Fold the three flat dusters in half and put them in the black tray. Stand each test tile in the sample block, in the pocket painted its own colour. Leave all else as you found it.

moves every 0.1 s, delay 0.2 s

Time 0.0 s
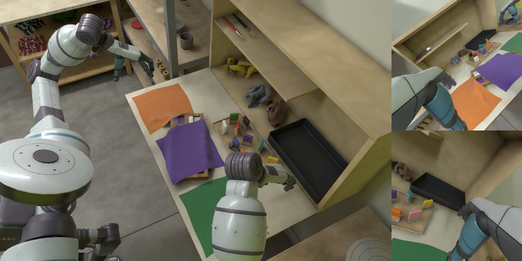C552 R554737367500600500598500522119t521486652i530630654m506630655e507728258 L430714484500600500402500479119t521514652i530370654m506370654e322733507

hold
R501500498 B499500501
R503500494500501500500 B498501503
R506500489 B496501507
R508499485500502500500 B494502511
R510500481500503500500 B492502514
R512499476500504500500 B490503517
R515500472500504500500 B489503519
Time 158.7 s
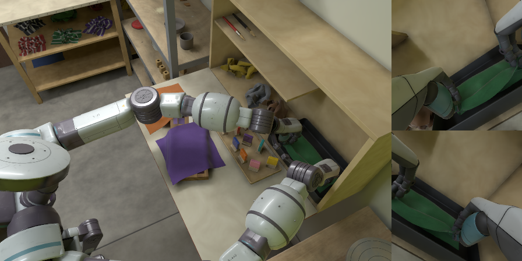C552 R613760388518598509589479542000t520550653i530567655m506565654e502719288 L592760433519598508411520459004t521453653i530429654m506429654e447720448

R500499500499500502500t501493500i500506500m500505500 L500498501499499502500t500504500i500496500m500496500
R500498501t500498500i500503500m500501500 L500498500t500500499i500500499m500500499
R499494500t499496500i500505500m500504500 L499494500t500503500i500497500m500497500
R498489499t499499500i500502500m500502500 L498490499t500501500i500499500m500499500
R496481498501500499500t499495500i500505500m500506500 L496481498500500499500t500504500i500495500m500496500e495489505
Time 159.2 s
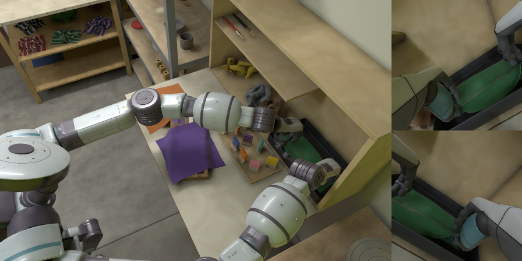C552 R613760388516598507589482542008t522543653i530572654m506572654e502719290 L592760433516598508411518458016t521460653i530424655m506424655e448719446

R494477497t500499500i500502500m500502500 L494476497t500501500i500498500m500499500e494486506
R493473496501500499500t500496500i500505500m500505500 L493472498501500499500t500504500i500496500m500496500e494484506
R493472497500500499500t500499500i500502500m500502500 L493472497501500499500t500502500i500499500m500498500e495486505
R495474497500500499500t500495500i500505500m500505500 L495475497t500505500i500496500m500495500e495486503
R495480498500500499500t500493500i500507500m500507500 L496481498500500499500t500507500i500493500m500493500
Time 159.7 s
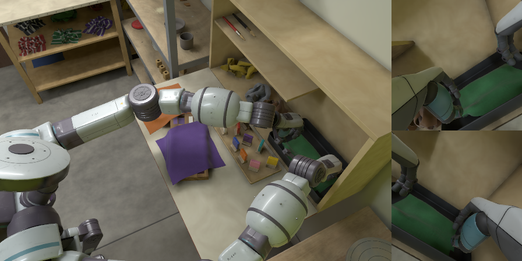C552 R611751387517598508589481542016t521540653i530576654m506576654e501715287 L590751432517598508411519458022t521463653i530421654m506421654e446714448

R498488499t500490500i500510500m500509500 L498488499t500510500i500490500m500490500
Rt500489500i500511500m500511500 Lt500510500i500490500m500491500
Rt500490500i500509500m500509500 Lm500494500
hold
hold
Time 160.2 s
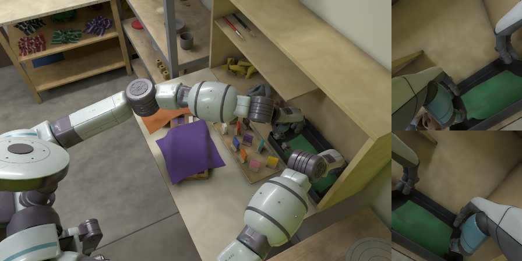C552 R609742386519598508589479542038t521529653i530588654m506587654e500711285 L588742431519598509411521458043t521474653i530410654m506410654e445710449

R492499500500500501500t501500500i500500501m500499500 L492499500500500501500t501500500
R484498500t500499500i500501500m500501500 L484498499t501501500i500499500m500499500
R477496500499500502500t500498500i500502500m500502500 L477496500499500502500t500502500i500498500m500498500
R474495501499500502500t500498500i500501500m500502500 L474495500i500499500
R472495501499500503500t500497500i500502500m500503500 L472495500498500503500t500503500i500498500m500497500
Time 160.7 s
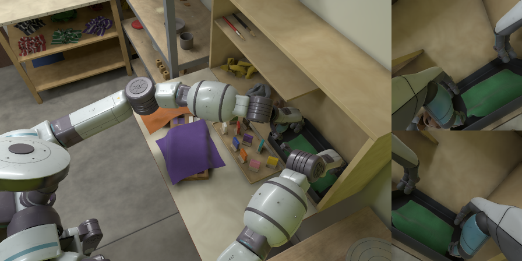C552 R607742386518598509589480542049t521523653i530593655m506592654e500711283 L586742431518598509411520458049t521477653i530407655m506407655e443709452

R470496501499500503500t500498500m500501500 L470496500498500503500t500501500m500499500e484493524
R467496501498500503500t500497500i500503500m500502500 L468496499498500503500t500502500i500497500m500498500e483492524
R465496501499500503500t500499500i500501500 L466495500499500503500i500499500e480492525
R463497502499500503500t500498500i500502500m500503500 L464496500499500503500t500503500i500498500m500498500e481494524
R464496502499500503500m500502500 L464497502499500503500t500502500e480494524
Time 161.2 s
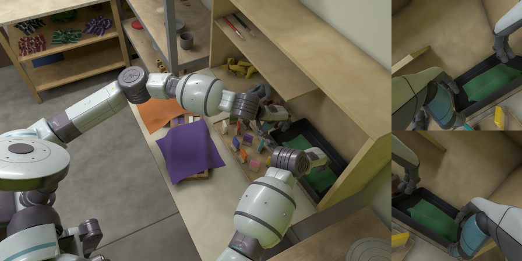C552 R592740386515599507589484542055t521520653i530596654m506596654e498708276 L572740431515599506411516458055t521479653i530404655m506404655e435707465

R463497503498500503500t500497500i500503500m500502500 L464498502498500504500t500503500i500497500m500498500
R463498504498500503500 L463498503
R461500506499499503500m500501500 L462499504498501503500
R459501508499499503500t501500500i499500500e497494494 L460500507499501503500
R455501511499499503500e497492496 L457501509499501503500
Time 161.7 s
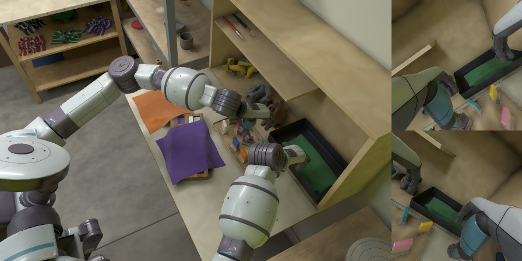C552 R574739387511599504590488542061t521517653i530599654m506599654e496706270 L553739431511599505410512458061t521483653i530401654m506401655e425705477

R452501514499499503500e498490501 L453501511499501503500
R449503516499499503500 L449503514498501503500e464499529
R448503517499499503500m500499500 L448503516498501503500
R446504518499499503500i501500500 L448504517499501504500
R446505519498499503500 L448505516
